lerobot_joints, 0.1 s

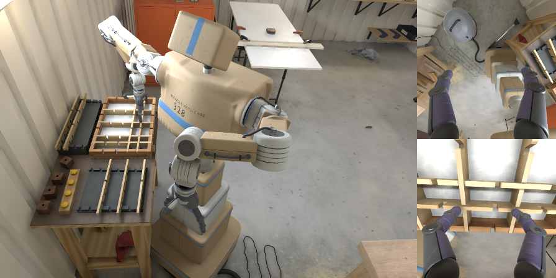R joints 28 106 -139 126 22 -20 -150, -73 -486 80, 0 0 -100, -77 -64 0, 96, tips 0 -57 146, 0 56 147. L joints 118 24 -107 95 -83 25 -111, 403 211 335, 0 0 -100, 0 -100 0, 126, tips 0 75 146, 0 -74 147. Torso joints 627. Base. Camera 779 495 1137, -62 -37 -69, -58 81 8
{"right_j1.pos": 27.7, "right_j2.pos": 105.9, "right_j3.pos": -139.4, "right_j4.pos": 126.0, "right_j5.pos": 21.8, "right_j6.pos": -19.7, "right_j7.pos": -150.5, "right_grip.pos": 76, "right_thumb_x.pos": 0.0, "right_thumb_y.pos": -56.9, "right_thumb_z.pos": 146.0, "right_index_x.pos": 0.0, "right_index_y.pos": 56.1, "right_index_z.pos": 146.6, "left_j1.pos": 118.3, "left_j2.pos": 23.8, "left_j3.pos": -106.6, "left_j4.pos": 94.9, "left_j5.pos": -83.2, "left_j6.pos": 25.1, "left_j7.pos": -111.1, "left_grip.pos": 100, "left_thumb_x.pos": 0.0, "left_thumb_y.pos": 74.5, "left_thumb_z.pos": 146.0, "left_index_x.pos": 0.0, "left_index_y.pos": -74.0, "left_index_z.pos": 146.6, "t1.pos": 627.3, "forward.pos": 0.0, "left.pos": 0.0, "turn_left.pos": 0.0}

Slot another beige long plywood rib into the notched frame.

{"right_j1.pos": 25.6, "right_j2.pos": 103.1, "right_j3.pos": -138.8, "right_j4.pos": 124.8, "right_j5.pos": 23.9, "right_j6.pos": -20.3, "right_j7.pos": -149.3, "right_grip.pos": 77, "right_thumb_x.pos": 0.0, "right_thumb_y.pos": -57.0, "right_thumb_z.pos": 146.0, "right_index_x.pos": 0.0, "right_index_y.pos": 56.4, "right_index_z.pos": 146.6, "left_j1.pos": 118.3, "left_j2.pos": 23.8, "left_j3.pos": -106.6, "left_j4.pos": 94.9, "left_j5.pos": -83.2, "left_j6.pos": 25.1, "left_j7.pos": -111.1, "left_grip.pos": 100, "left_thumb_x.pos": 0.0, "left_thumb_y.pos": 74.5, "left_thumb_z.pos": 146.0, "left_index_x.pos": 0.0, "left_index_y.pos": -74.0, "left_index_z.pos": 146.6, "t1.pos": 627.5, "forward.pos": 0.0, "left.pos": 0.0, "turn_left.pos": 0.0}
